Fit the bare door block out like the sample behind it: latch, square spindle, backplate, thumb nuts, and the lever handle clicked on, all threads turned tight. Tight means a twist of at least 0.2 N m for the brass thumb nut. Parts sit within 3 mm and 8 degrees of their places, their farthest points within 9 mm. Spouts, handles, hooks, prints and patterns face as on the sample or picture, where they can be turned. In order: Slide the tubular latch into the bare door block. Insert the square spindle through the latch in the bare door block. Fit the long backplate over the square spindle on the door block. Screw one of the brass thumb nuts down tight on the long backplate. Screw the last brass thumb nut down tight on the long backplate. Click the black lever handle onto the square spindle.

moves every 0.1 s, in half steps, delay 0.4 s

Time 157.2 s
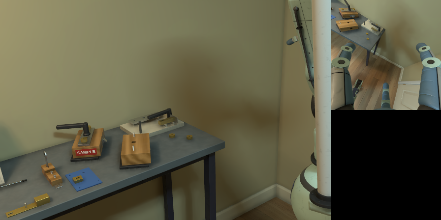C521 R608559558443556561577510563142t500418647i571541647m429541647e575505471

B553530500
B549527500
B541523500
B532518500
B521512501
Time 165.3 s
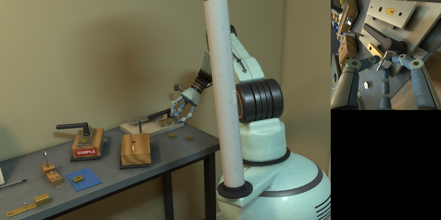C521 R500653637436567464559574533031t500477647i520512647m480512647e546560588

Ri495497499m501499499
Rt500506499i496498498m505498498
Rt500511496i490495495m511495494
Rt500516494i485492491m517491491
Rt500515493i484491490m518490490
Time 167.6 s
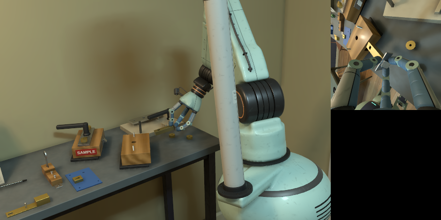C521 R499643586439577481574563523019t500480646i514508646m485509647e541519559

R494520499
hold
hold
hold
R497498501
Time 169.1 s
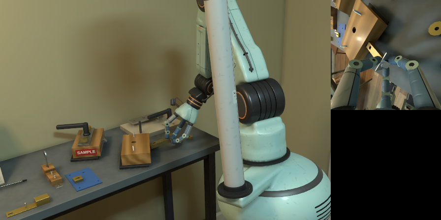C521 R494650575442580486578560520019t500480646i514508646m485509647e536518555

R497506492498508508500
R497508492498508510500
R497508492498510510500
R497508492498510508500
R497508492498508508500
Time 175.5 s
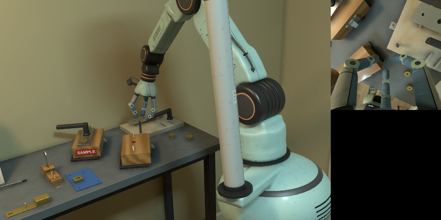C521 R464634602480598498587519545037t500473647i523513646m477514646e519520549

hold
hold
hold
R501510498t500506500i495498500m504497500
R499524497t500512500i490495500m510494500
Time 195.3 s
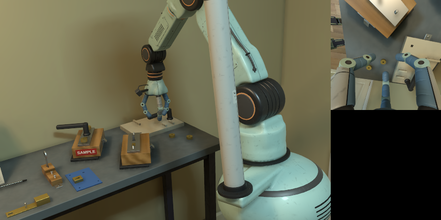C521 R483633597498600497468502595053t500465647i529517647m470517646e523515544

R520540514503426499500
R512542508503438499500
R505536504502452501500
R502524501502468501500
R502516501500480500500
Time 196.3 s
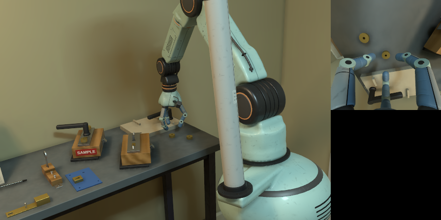C521 R494648604499600499401499515053t500465647i529517647m470517646e524521553

R500524500
R498536499501500498500t500505500i496498500
R498542499t500505500i496498500m504498500
R500540500t500505500i496498500
R500530500t500505500i496497500m504498500
R500514500t500505500i496497500m504498500
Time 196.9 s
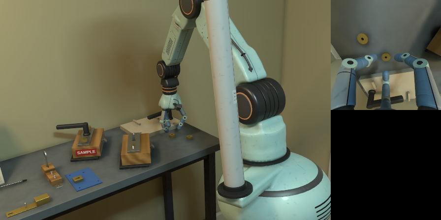C521 R494651604499600499401499515045t500469647i526515647m473515646e523522555

Rt500505500i496497500
Rt500505500i495498500m504498500
Rt500505500i495498500m504498500
Rt500505500i495498500
Rt500505500i495497500m504498500
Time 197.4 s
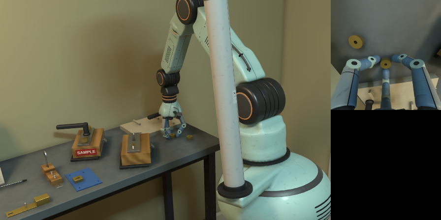C521 R494659604500600500401500515032t500477647i521512647m478513646e520527558

Rt500500499i500499500m504498501
Rt500503499i497497498m502498499
Rt500507497i491494495m507496496
Rt500511496i486492493m511494494
Rt500509496i489494495m508495496
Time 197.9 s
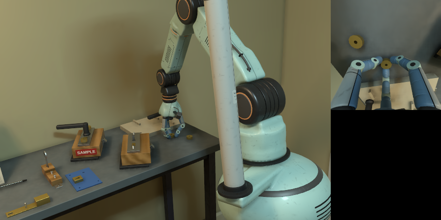C521 R494659604500600500401500515022t500483647i516510648m482511647e521527558

Rm508495496
hold
hold
R500486500500498500500
R500470500500492500500
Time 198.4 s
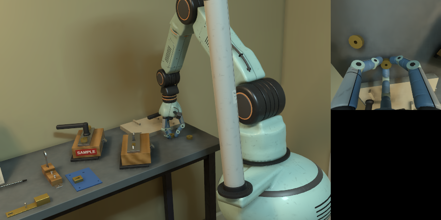C521 R494659604500600500401500515020t500483647i515510647m483510646e520527558

R500458500502476501500
R501452498500458500500
R497444497500442500500
R489436495500426500500
R479438488500420500500t500509496i489492494m510494495
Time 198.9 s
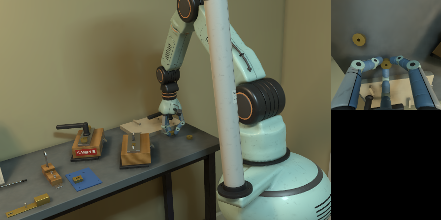C521 R494655604500600500400500510020t500483647i515510647m483510646e521525557

R469446481500416500500t500510495i488491493m512494494
R457458474500412500500t500511495i487491492m513493493
R449470468499412497500
R439484461499414497500
R430494457500412500500
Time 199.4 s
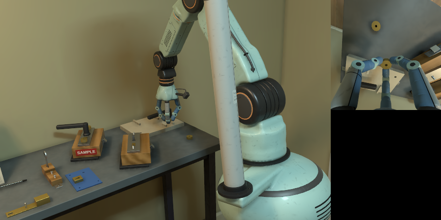C521 R491639602499600501413499450020t500483647i515510647m483510646e525517549

R426498455499414502500
R424500454499416502500
R430504457500418500500
R438508463500422500500
R452512469500434500500
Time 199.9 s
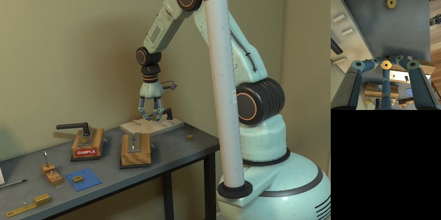C521 R475634592500600500478500402020t500484646i515509646m483510646e521515542

R466514478499448502500
R482516487499464502500
R491514496500478500500t500509496i489493494m510494495
R496508498500488500500t500507497i491494496m508495496
hold
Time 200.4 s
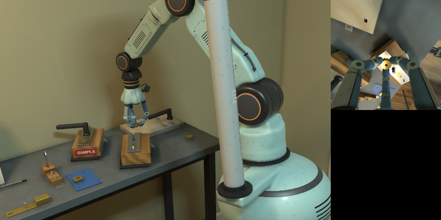C521 R459636582500600501547500412020t500484646i515509646m483510646e513518539

hold
hold
R501502503
R501506503
R499510502499502502500
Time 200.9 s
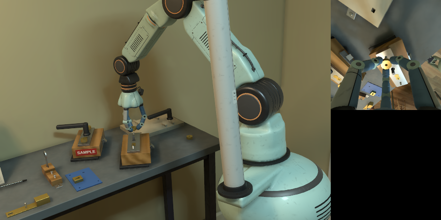C521 R457638580500600500560500420020t500483647i516510647m483510646e510520539

R499512502
R501512503
R502512501
R500510500
R500508500
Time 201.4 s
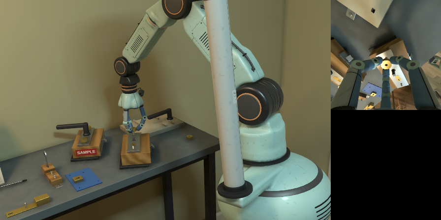C521 R457640581499600500559501419020t500483647i516510647m483510646e510520540

hold
hold
hold
R500502500500522500500
R501502498500548500500
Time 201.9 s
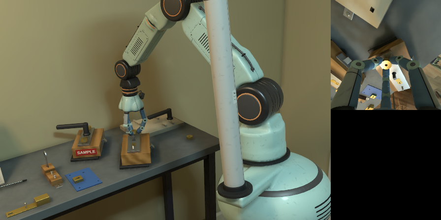C521 R457642581499600500559501419020t500483647i515509647m483510646e509522541

R501502498500578500500
R500502500498602499500t500509496i489494494m509494495
R500502500498614499500t500510496i487493494m510493495
R500502500500616500500t500511495i486492493m512492494
R498500499500616500500
R498500499500614500500
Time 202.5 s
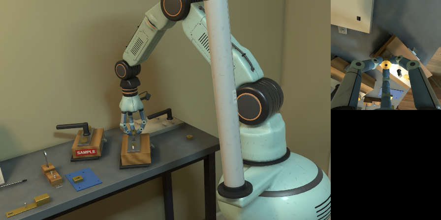C521 R457642581499600500519500402020t500483647i516509647m483510646e509522541

R498502499499614502500m511492494
R498500499499614502500
R499500502500616500500
R499502502500616500500i485493493
R499500502499616502500
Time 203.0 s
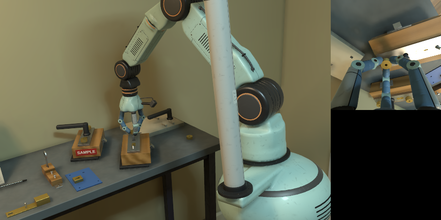C521 R457642581500600500423500437020t500483647i516509647m484510646e509522541

R499500502499614502500
R499500502500616500500
R499500502500616500500
R499500502500614500500
R501500503500614500500
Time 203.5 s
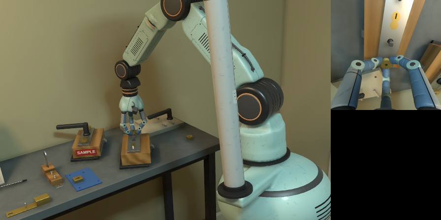C521 R457642580499600500407499537020t500483647i516509647m484510645e509522541

R501500503500616500500
R501500503499616502500
R501500503499616502500
R502500501500616500500
R502500501500616500500
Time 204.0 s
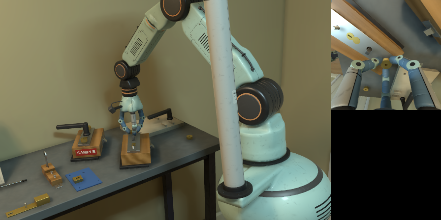C521 R457642580500600500489500599020t500483647i516509647m484510645e509522541

R502500501500614500500
R503500499498616499500
R503500499498616499500
R503500499500616500500
R503500499500608500500i485494493m510492495
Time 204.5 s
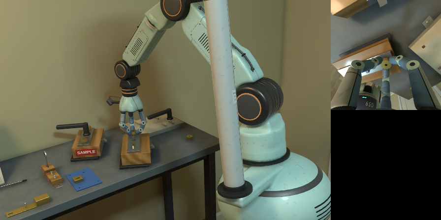C521 R457642581499600500582501557020t500483647i515509647m484509646e509522541

R503500499498566499500
R501500498498526499500
hold
hold
R502498496500492500500t500509496i490494495m509495496
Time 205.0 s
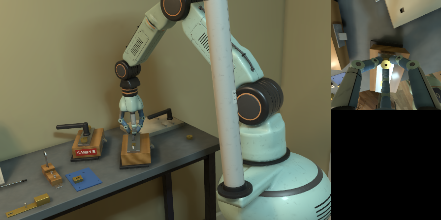C521 R457642581499600500592501461020t500483647i515509647m483509646e509522541

R502494496500482500500t500503499i496498499m503498499
R501494498500452500500t500499500i501501500m499501500
R501496498500418500500t500497500i503502500m497502500
R501496498500398500500t500496499i504502499m496503499
R501498498500390500500m497502500
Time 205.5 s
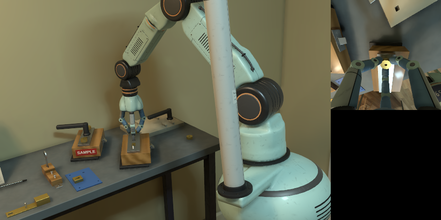C521 R457642581499600500591501459020t500483647i515509647m483509646e509522541

R500500500500388500500m501500500
R500502500502388501500t500498500m501500501
R500500500502390501500t500499500i501500500
R500500500500388500500m500501500
R500500500500388500500m500501500
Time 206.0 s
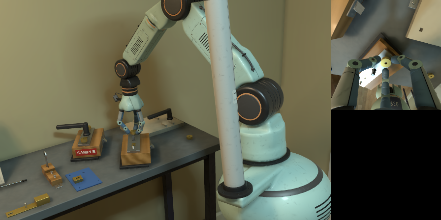C521 R457641580499600499592501540029t500478646i519512646m479511646e509521541

R500500500500390500500
R500500500500388500500
R500500500500386500500
R500500500502388501500
R500500500502388501500
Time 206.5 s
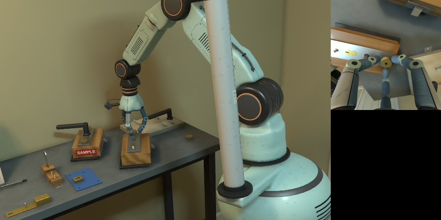C521 R457642580499600500513500599030t500477646i520512646m480511646e509521541

R500500500501390498500
R500500500501388498500
R500500500500388500500
R500500500500388500500
R500500500500386500500
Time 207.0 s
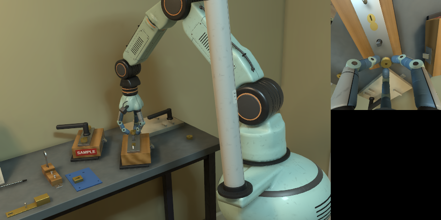C521 R457642580499600500420499561030t500477646i520512646m480512646e509521541

R500500500500386500500
R500500500500390500500
R500500500502388501500
R500500500502390501500
R500500500500388500500
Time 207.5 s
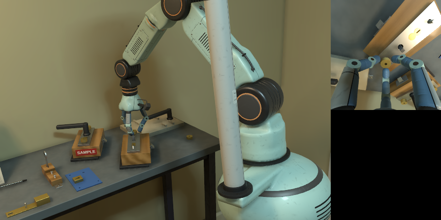C521 R457642580499600500408499461030t500477646i520512646m480512646e509521541

R500500500501388498500
R499500502502388501500
R500504500500390500500
R500506500500394500500
R500504500500436500500
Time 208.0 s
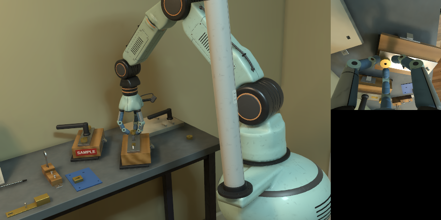C521 R457642580499600500488499401030t500477646i520512646m480512646e509521541

R500502500500476500500
hold
hold
R500500500500506500500t500504500i496497500m504498500
R500500500500514500500
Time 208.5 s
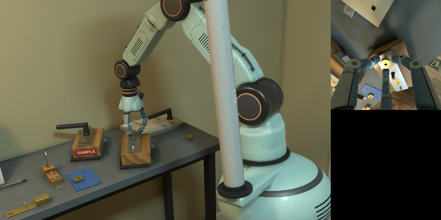C521 R457642580499600500563500423030t500477646i520512646m480512646e509522541

R500500500500540500500t500504500m504498500
R500500500500568500500t500505500i496498500m504497500
R500500500500592500500t500501500i499500500m500499500
R500500500500606500500t500504498i493497497m505496497
R500500500500612500500t500508496i488494494m511493494
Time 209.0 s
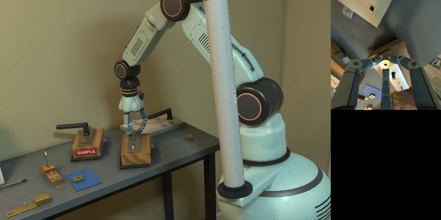C521 R457643580499600500557500418024t500480647i517510647m483510646e509522541

R500500500500614500500t500511494i485493492m514491492
R500500500500614500500t500510495i486493493m513491493
R500498500500614500500
R500498500500612500500
R500498500500614500500
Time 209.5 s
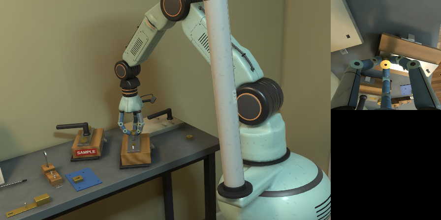C521 R457643580499600500470500405021t500481646i516509646m484510646e509522541

R500498500497616501500
R500498500499614502500
R502498501500614500500
R502498501500612500500
R502498501498616499500
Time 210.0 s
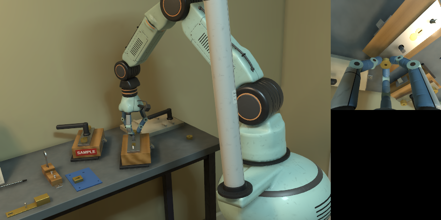C521 R457643580499600500402500479020t500482646i516509646m484510646e509522541

R501498498498612499500
R501498498500612500500
R503498499500614500500
R503498499500614500500
R500498500500614500500
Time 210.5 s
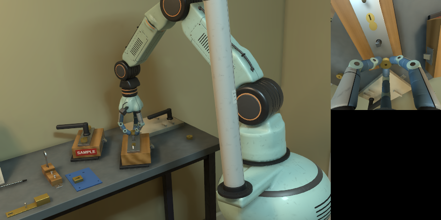C521 R457643581500600500434500575020t500482646i516509646m484509646e509522541

R501498498500614500500
R501498498500612500500
R501498498500614500500
R501498498500614500500
R500498500500614500500
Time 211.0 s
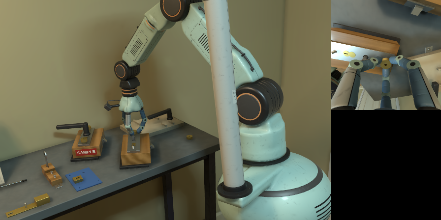C521 R457643581500600500524500597020t500481646i516509646m485509646e509522541

R500498500500616500500
R500498500500614500500
R500498500500606500500
R500498500500566500500
hold
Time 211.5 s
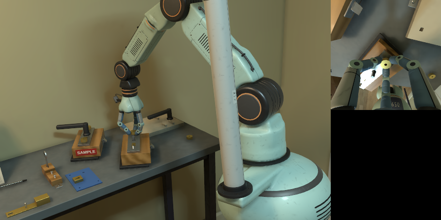C521 R457643581500600500599500517020t500481646i516509646m485509646e509522541

R500498500502504501500
hold
hold
hold
hold
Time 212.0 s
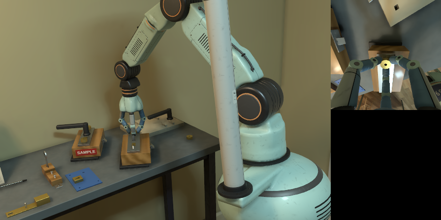C521 R457643581500600500590500457020t500481646i516509646m485509646e508522541

R500496500
hold
R500496500
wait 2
R500492500500494500500t500505498i493496497m506496497
R500490500500482500500t500499500i499500500m501500500
R500490500500452500500t500498500i502501500m498501500
R500494500500422500500t500497500i503501500m497502500
R500500500500400500500
R500502500500392500500t500499500
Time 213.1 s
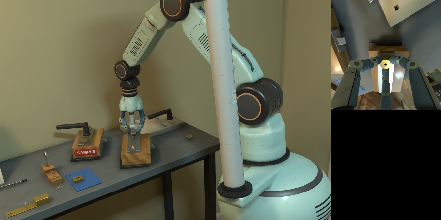C521 R457642581499600500591501458021t500481646i516509647m484509646e509522541

R501500498500390500500t500499500i502501500
R501500498500390500500
R500500500500388500500i501501500m499500500
R500502500500386500500
R500500500500386500500t500499501
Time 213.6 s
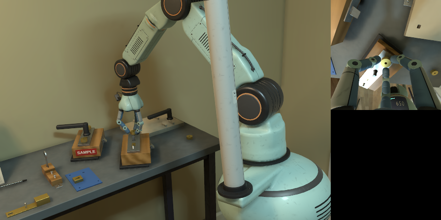C521 R457641581499600500598501520027t500478646i519510647m481511647e509521541

R500500500500388500500
R499500502500388500500t500499500
R502500501500388500500
R500500500500388500500
R500500500502388501500
